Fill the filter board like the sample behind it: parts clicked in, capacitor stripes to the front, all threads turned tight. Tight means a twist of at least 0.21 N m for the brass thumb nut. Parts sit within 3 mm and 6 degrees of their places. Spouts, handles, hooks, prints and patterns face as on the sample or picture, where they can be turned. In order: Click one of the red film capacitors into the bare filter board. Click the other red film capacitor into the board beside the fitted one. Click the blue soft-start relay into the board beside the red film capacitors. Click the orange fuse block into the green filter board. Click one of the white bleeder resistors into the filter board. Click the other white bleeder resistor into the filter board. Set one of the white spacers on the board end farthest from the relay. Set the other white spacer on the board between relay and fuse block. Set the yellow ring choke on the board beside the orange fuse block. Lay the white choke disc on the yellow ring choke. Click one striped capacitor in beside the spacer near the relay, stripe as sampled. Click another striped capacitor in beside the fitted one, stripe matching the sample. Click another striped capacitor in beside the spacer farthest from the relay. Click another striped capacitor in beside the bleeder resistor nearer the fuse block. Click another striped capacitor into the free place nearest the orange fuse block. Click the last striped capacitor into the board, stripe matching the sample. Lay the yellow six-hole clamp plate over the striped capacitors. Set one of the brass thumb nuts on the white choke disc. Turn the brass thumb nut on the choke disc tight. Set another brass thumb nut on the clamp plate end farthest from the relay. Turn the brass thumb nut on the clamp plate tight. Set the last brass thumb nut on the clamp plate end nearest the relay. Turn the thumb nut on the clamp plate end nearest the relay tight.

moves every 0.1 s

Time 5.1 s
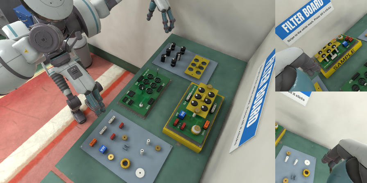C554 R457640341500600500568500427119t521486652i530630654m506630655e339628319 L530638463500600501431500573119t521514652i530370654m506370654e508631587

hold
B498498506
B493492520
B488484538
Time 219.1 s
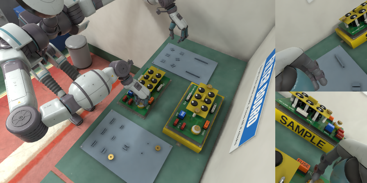C554 R509710383503600498584496445000t506545653i539570654m509556587e397659322 L567683492500600499415501553029t522467653i534418655m509417654e483650601

Rt513508500i494491497
Rt513508499i494491497
Rt514508498i494491496
Rt514509497i493490495
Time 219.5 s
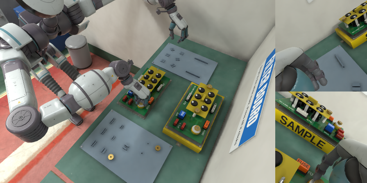C554 R509710383503600498584496445003t509541653i535572655m509556587e397659322 L567683492500600499415501553029t522467653i534418655m509417654e483650601

Rt515511496i493490495
Rt515512496i493489495
Rt515514496
Ri497487496
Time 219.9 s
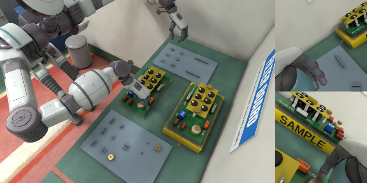C554 R509710383503600498584496445009t516537653i527577655m509556587e397659322 L567683492500600499415501553029t522467653i534418655m509417654e483650601

hold
Rt504499500i498503500
Rt502496499i499505499
Rt499497499i501504499
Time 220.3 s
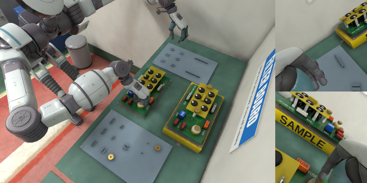C554 R509710383503600498584496446015t521533653i524581655m509556587e397659322 L567683492500600499415501553029t522467653i534418655m509417654e483650601

Rt493500499i507501500
Rt486504500i513496500
Rt484508500i515492500
Rt489509500i510491500
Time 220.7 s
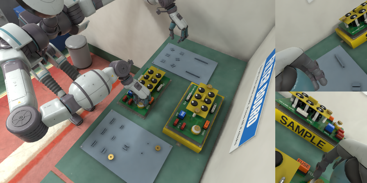C554 R509710383503600498584496445008t505538653i539576655m509556587e397659322 L567683492500600499415501553029t522467653i534418655m509417654e483650601

Rt499511500i502490499
Rt509513499i495487497
Rt512514499i492486496
Rt514509499i494490497
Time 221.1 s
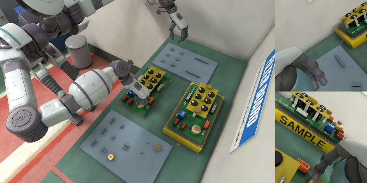C554 R509710383503600498584496445000t505544653i539570655m509556587e397659322 L567683492500600499415501553029t522467653i534418655m509417654e483650601

Ri494490496
Rt514509498i494490496
Rt514510497i493490495
Rt515511497i493490495
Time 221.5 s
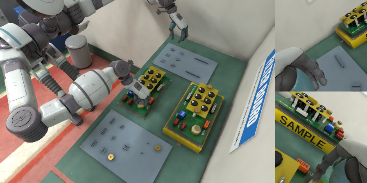C554 R509710383503600498584496445005t510539653i534574655m509556587e397659322 L567683492500600499415501553029t522467653i534418655m509417654e483650601

Rt515513496i493489495
Rt514514495i494488495
Rt512515495i495487495
hold
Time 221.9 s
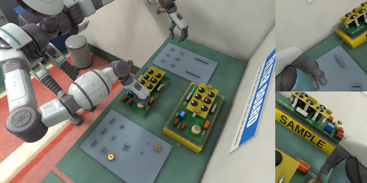C554 R509710382503600498584496445010t520537653i525577655m509556587e397659322 L567683492500600499415501553029t522467653i534418655m509417654e483650601

Rt502499500i497502500
Rt500496500i499505500
Ri500505500
Rt495498500i505503500
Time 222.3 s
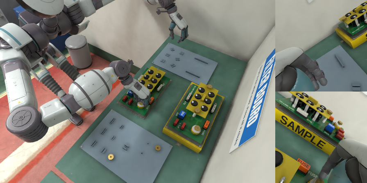C554 R509710383503600498584496446016t521533653i524582655m509556587e397659322 L567683492500600499415501553029t522467653i534418655m509417654e483650601

Rt488502500i511498500
Rt484507500i515493500
Rt486509500i513491500
Rt495510499i506491499
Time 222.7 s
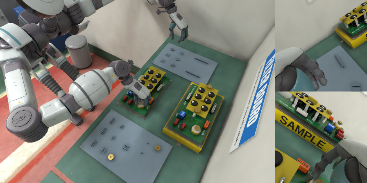C554 R509710383503600498584496445006t503540654i541575655m509556587e397659322 L567683492500600499415501553029t522467653i534418655m509417654e483650601

Rt505512499i497489498
Rt512514498i493486496
Rt514509499i494490497
Ri495491497
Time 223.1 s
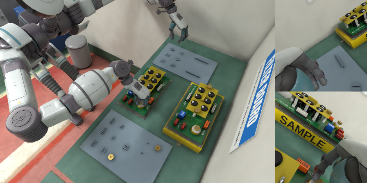C554 R509710383503600498584496445000t507544653i538570655m509556587e397659322 L567683492500600499415501553029t522467653i534418655m509417654e483650601

Rt513508499i494491497
Rt513509498i493491496
Rt514510497i493491495
Rt514511496i493490495
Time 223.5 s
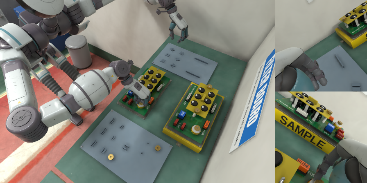C554 R509710383503600498584496446005t511540653i532574655m509556587e397659322 L567683492500600499415501553029t522467653i534418655m509417654e483650601

Rt514513496i494489495
Rt514514496i495488496
Rt513515496i497487496
Rt506500500i497502500
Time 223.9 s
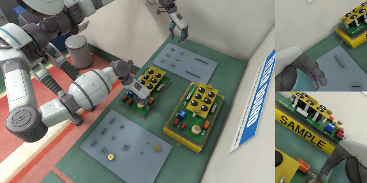C554 R509710383503600498584496446010t519537654i524577655m509556587e397659322 L567683492500600499415501553029t522467653i534418655m509417654e483650601

Rt503497500i498504500
Rt502496500i500505500
Rt498497500i503503500
Rt491500500i509500500
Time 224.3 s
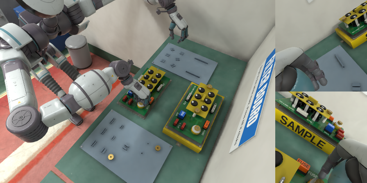C554 R509710383503600498584496445016t519533654i526582655m509556587e397659322 L567683492500600499415501553029t522467653i534418655m509417654e483650601

Rt485505500i514495500
Rt485509499i514492499
Rt491510499i508491499
Rt501511499i500490498
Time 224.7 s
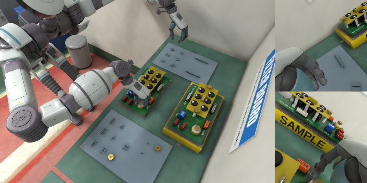C554 R509710383503600498584496445003t503542653i541573654m509556587e397659322 L567683492500600499415501553029t522467653i534418655m509417654e483650601

Rt509513499i494487497
Rt512514498i493486496
Rt513508500i494491498
Rt513508499i494491497
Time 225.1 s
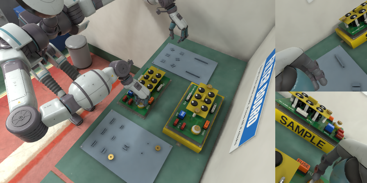C554 R509710383503600498584496445000t506544653i537570655m509556587e397659322 L567683492500600499415501553029t522467653i534418655m509417654e483650601

R500501500t514508498i494491496
Rt515509497i494491495
Rt515510497i493491495
Rt516511497i493490496
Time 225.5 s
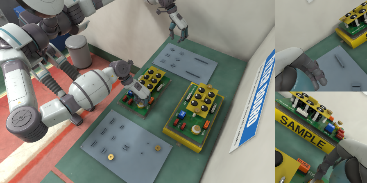C554 R509710383503600498584496446005t510540653i531575655m509556587e397659322 L567683492500600499415501553029t522467653i534418655m509417654e483650601

Rt516513497i494489496
Rt515514496i496488496
Rt514515496
Rt507498500i498503500
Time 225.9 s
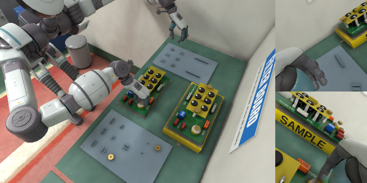C554 R509710383503600498584496446009t517537653i525577655m509556587e397659322 L567683492500600499415501553029t522467653i534418655m509417654e483650601

Rt505495500i498506500
Rt503495500i500505500
Rt495498500i506502500
Rt487503500i512497500
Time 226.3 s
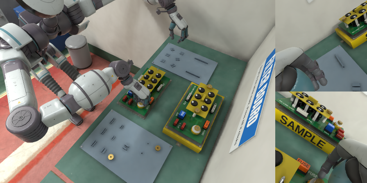C554 R509710383503600498584496445016t517533653i528582655m509556587e397659322 L567683492500600499415501553029t522467653i534418655m509417654e483650601

Rt484508500i515493500
Rt488510500i511491500
Rt497510500i503491499
Rt507513499i496488497
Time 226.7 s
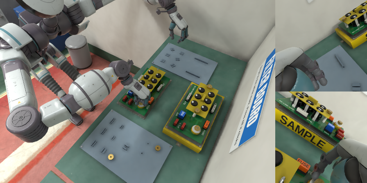C554 R509710383503600498584496445000t504543653i540571655m509556587e397659322 L567683492500600499415501553029t522467653i534418655m509417654e483650601

Rt512514498i493486496
Rt513509499i494490497
Rt513508499
Rt514508499i494491496
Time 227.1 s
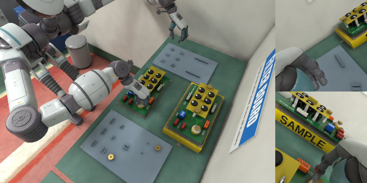C554 R509710383503600498584496446000t506544653i537571655m509556587e397659322 L567683492500600499415501553029t522467653i534418655m509417654e483650601

Rt515509498i494491496
Rt516509497i493491495
Rt517510496i493490495
Rt517511496i493489495
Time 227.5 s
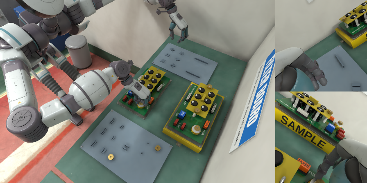C554 R509711383504600498584496446005t509540652i531575655m509556587e397659322 L567684492500600499415501553029t522467653i534418655m509417654e483650601

Rt517512497i494488496
Rt516514497
Rt512514497i499488496
Rt510506499i499495498
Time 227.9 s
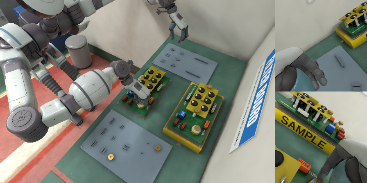C554 R509710383504600498584496446008t512538652i525577655m509556587e397659322 L567684492500600499415501553029t522467653i534418655m509417654e483650601

Rt509497500i498503499
Rt509494501i498506500
hold
hold
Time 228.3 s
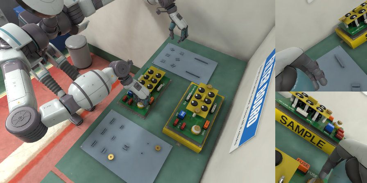C554 R509710383503600498584496446017t521533653i523582655m509556587e397659322 L567683492500600499415501553029t522467653i534418655m509417654e483650601

hold
hold
Rm500500501
Ri499501500m500498505
hold
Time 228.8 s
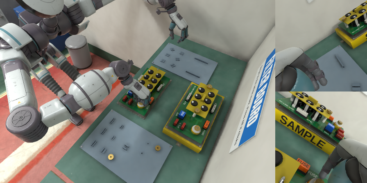C554 R509710383503600498584496445017t521532653i523583655m509555590e397659322 L567683492500600499415501553029t522467653i534418655m509417654e483650601

Rt500502500i500499500m499499504
Rt500505500i501495500
R499500501t500505500m500500501
Rt500500499i500495500
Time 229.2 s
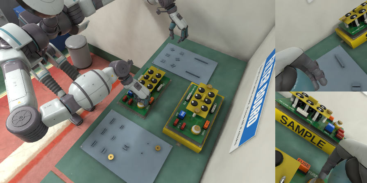C554 R509710383503600498584496445012t521535653i523581655m508554592e397659322 L567683492500600499415501553029t522467653i534418655m509417654e483650601

Rt500503499i500496499
R500500500500505500500t501511497i502488496m500500498
R500500500500511500500t502520495i503480494m500499496
R500499501500514500500t502523493i504478492
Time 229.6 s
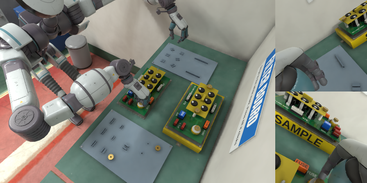C554 R509710383503600498577496437009t521537653i524578654m509554590e399659323 L567683492500600499415501553029t522467653i534418655m509417654e483650601

R500499501500516500500m500500496e515497508
R500499501499516500500i503478493m500500496
R500499501499516500500t505521494i503479493m500500496
R500499501500516500500m500500496
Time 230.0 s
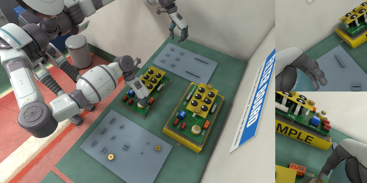C554 R509710383503600497560496420007t517538652i524577654m509554585e406659327 L567684492500600499415501553029t522467653i534418655m509417654e483650601

R499499500500517500500e515498510
R499499500499517501500t509521494m500500496e515490510
R500499501499516501500e516482511
R500499501500516500500e516479512
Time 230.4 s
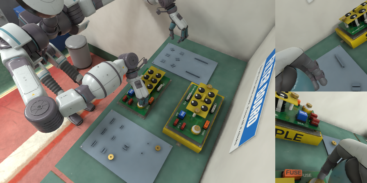C554 R509710383502600497542496409007t516539652i525577655m509554581e412656331 L567684492500600499415501553029t522467653i534418655m509417654e483650601

R500499501500516500500t511521494m500501498e515480512
R499499501500513501500e512484510
R499499500500509501500t514521494i501480493m500502499e509489508
R499499501500507500500e506490506
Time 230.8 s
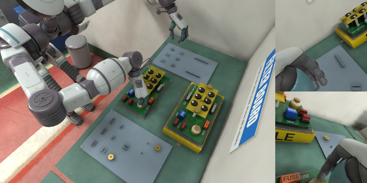C554 R509710383502600497524496403008t515539652i525577655m509555579e416649335 L567684492500600499415501553029t522467653i534418655m509417654e483650601

R499500500500498500500e498503498
Rt515522493
hold
hold
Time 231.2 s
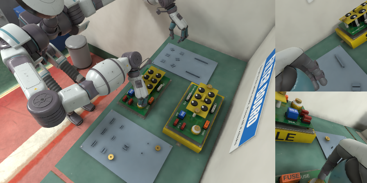C554 R509710383502600497528496404008t516538652i524578654m509556579e416650334 L567683492500600499415501553029t522467653i534418655m509417654e483650601

Rt515522493
Rt509514497i501488497
R499498500t501502500i500498500e500492501
Rt500499500i500501500e501490502
hold
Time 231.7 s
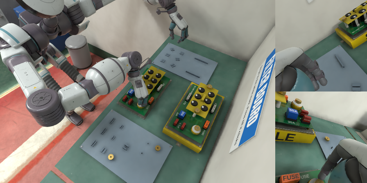C554 R509710383502600497527496404011t516537653i524579655m509556579e416647335 L567683492500600499415501553029t522467653i534418655m509417654e483650601

Rt501500499i500500499
Rt501499500i500500499
R500499501500498500500t501498500i500501500e498495499
R500499501500492500500t500498500e493489496
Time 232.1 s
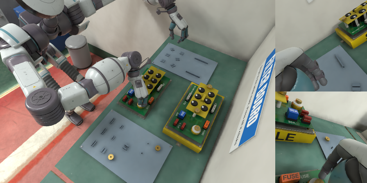C554 R509710383502600497530496405014t517535652i524581655m509556579e415646335 L567684492500600499415501553029t522467653i534418655m509417654e483650601

R500500500500486500500
R499500499500484500500e485495490
R499500499501484500500
R500500499501485499500
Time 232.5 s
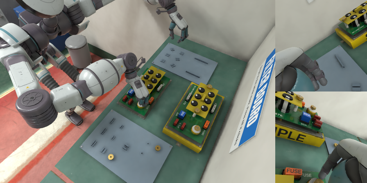C554 R508710383502600497551496414015t516534652i524581655m509556579e410643331 L567683492500600499415501553029t522467653i534418655m509417654e483650601

R500502500500484499500t502500501i499500500m500499506
R500500500500484500500t503500501i499501500m500498509e484506489
R500500500500484500500t504500501m500498509
R500500499501485499500m500498505
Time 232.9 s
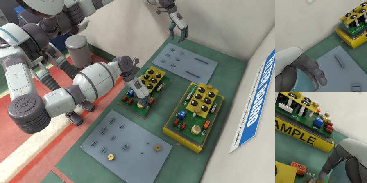C554 R509710383503600497570496429014t520534653i523582655m509553588e404645327 L567683492500600499415501553029t522467653i534418655m509417654e483650601

R500501499501485500500m500500503
R500500500501484500500m500500503
R500500500500487500500t501500500
R500500499500493499500m500501502
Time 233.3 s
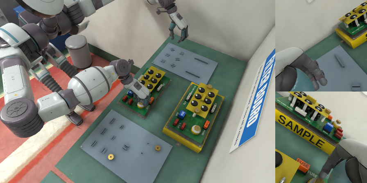C554 R509710383503600498583496444014t521534653i523583655m509553592e398647323 L567683492500600499415501553029t522467653i534418655m509417654e483650601

hold
hold
hold
Rt500503500i500497500m500500501
Rt500506500i500495500
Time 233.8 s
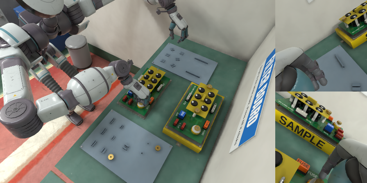C554 R509710383504600498583496445013t521535653i523581655m509554593e397647323 L567683492500600499415501553029t522467653i534418655m509417654e483650601

Ri500495500
Rt500503499i500497499
Rt501512496i502488496m500500497
Rt502520493i503480493m500499496
Rt503524492i504478492m500499496
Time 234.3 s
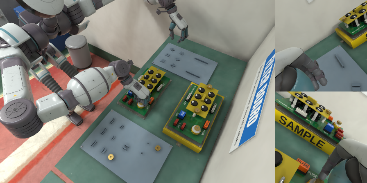C554 R509710383504600498583496445010t521536653i523579655m509554591e397647322 L567683492500600499415501553029t522467653i534418655m509417654e483650601

Rt502523493m500500496
R500499501500502500500m500500496
R500499501500507500500m500500496
R500499501500512500500m500500496e511495506
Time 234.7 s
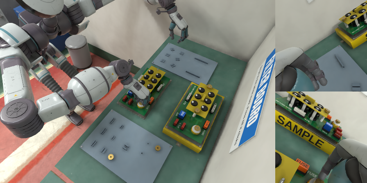C554 R509710383504600498582496442009t521537653i524579654m509554586e398647323 L567683492500600499415501553029t522467653i534418655m509417654e483650601

R500499501500515500500
R500499501500516501500t503523493i503479493m500500496
R500499500500516501500
R500499500499516500500
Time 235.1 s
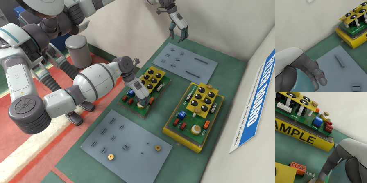C554 R509710383503600498565497424008t518538653i524578654m509554581e404647327 L567683492500600499415501553029t522467653i534418655m509417654e483650601

R499499500499516500500t507522493m500501498e517498511
R500499501500516500500
R500499501500516500500
R500499501500517501500t509522493m500501499e516495512
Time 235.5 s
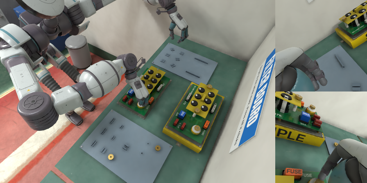C554 R509710383503600498547497412008t516538652i524577654m509555579e411647331 L567684492500600499415501553029t522467653i534418655m509417654e484650601

R499499501499517501500e516484514
R499499501499515501500t511522494e514483513
R499499501499511500500e510486510
R499499501500507500500t513521494
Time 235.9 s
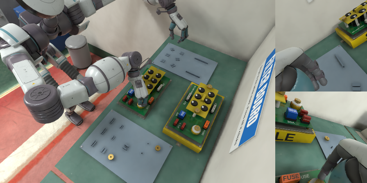C554 R509710383502600497525496403007t515539652i525578654m509555579e416641336 L567684492500600499415501553029t522467653i534418655m509417654e483650601

R499499500500506500500e505491506
R499500500500506501500
R500499500500498500500t515522493e499505498
Re496508495
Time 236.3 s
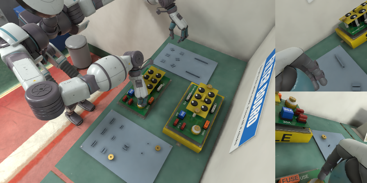C554 R509710383502600497522496403008t515539652i525578654m509555578e417640337 L567684492500600499415501553029t522467653i534418655m509417654e483650601

R499500500
hold
Rt515522493i502481493
Rt508512497i500489497
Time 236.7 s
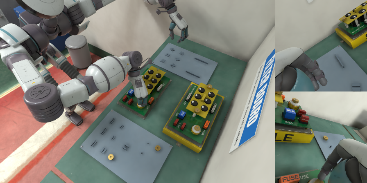C554 R509710383502600497524496403008t517539652i525578654m509555578e416641336 L567683492500600499415501553029t522467653i534418655m509417654e483650601

R500500500t501501500i500499500e501493502
R500494500t500499500i501500500e500481504
R500482499i501500500e497476504
R503474491500498500500t501499500i500500499e492480499
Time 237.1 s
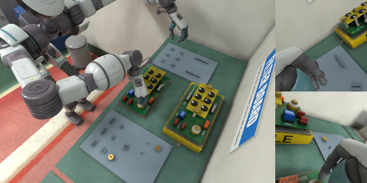C554 R509706383502600497524496403009t516537652i525579655m509555578e416635337 L567683492500600499415501553029t522467653i534418655m509417654e483650601

R508477475500495500500t502495500i499504500m500499505e486487493
R512485461500493500500t503492500i498509500m500500507e481493488
R514491454501493500500t503491501i497510501m500501509e479497486
R515494453501493500500t503494501i498506500m499500508
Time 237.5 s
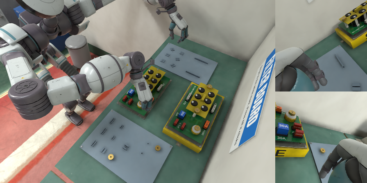C554 R514699369502600497532497405021t519530653i523587655m509555585e408631333 L567683492500600499415501553029t522467653i534418655m509417654e483650601

R515498454500492500500m499499506e483511486
R515499454500492500500m500500503e484515486
R514501454500492500500m500500502e486512488
R515501454500492499500m500500502e488506491
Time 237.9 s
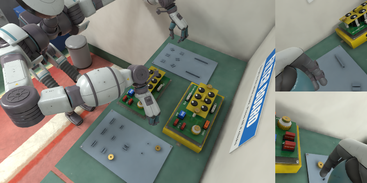C554 R520698349501600498543498410025t521527653i522589654m509555591e402635328 L567683492501600499415501553029t522467653i534418655m509417654e483650601

R514505454500492499500
R514508455500493499500
R514513457500493499500
R512518463500493499500e498513496
